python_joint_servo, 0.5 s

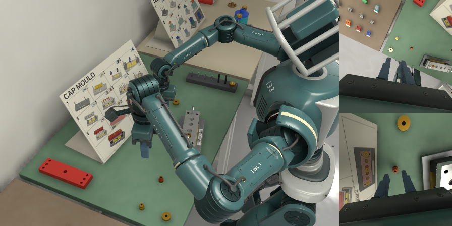R joints 94 10 -108 71 -80 75 -45, 524 -26 57, 0 0 -100, -97 -25 0, 32. L joints 132 72 -105 104 109 -111 48, 380 380 302, 0 0 -100, 25 -97 0, 25. Torso joints 399. Base. Camera 61 967 1046, 29 -68 -68, -92 -40 1
right.servo_j([1.642, 0.176, -1.887, 1.240, -1.400, 1.312, -0.791])
right.gripper.move(0.032)
left.servo_j([2.299, 1.261, -1.828, 1.817, 1.896, -1.938, 0.837])
left.gripper.move(0.025)
torso.move(0.399)
base.move(0.000, 0.000, 0.000)

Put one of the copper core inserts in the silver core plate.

right.servo_j([1.601, 0.157, -1.936, 1.211, -1.411, 1.249, -0.797])
left.servo_j([2.298, 1.262, -1.828, 1.818, 1.896, -1.937, 0.838])
